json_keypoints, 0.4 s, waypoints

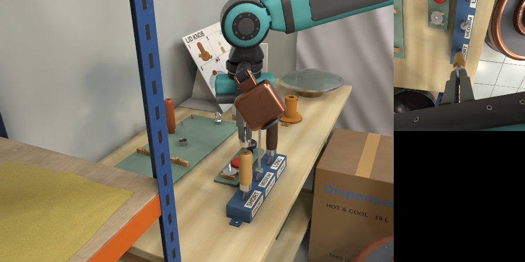R 422 349 195, 0 0 -100, -79 -62 0, 4. Camera -19 897 545, 66 -61 -44, -70 -71 -6
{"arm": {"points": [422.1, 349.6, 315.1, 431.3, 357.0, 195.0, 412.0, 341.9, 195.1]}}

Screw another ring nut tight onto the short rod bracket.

{"arm": {"points": [423.0, 349.6, 299.2, 431.0, 354.7, 179.1, 414.0, 344.1, 179.2]}}
